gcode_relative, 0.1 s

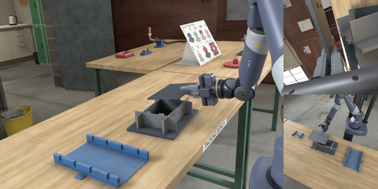R 405 -389 104, 97 -21 -15, -15 4 -99, 6. Base. Camera 224 605 440, 32 -89 -32, -95 -32 -6

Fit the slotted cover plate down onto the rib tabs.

G91 G1 X5.9 Y19.6 Z-0.5 A-0.3 B-0.4 C0.5 S0.5
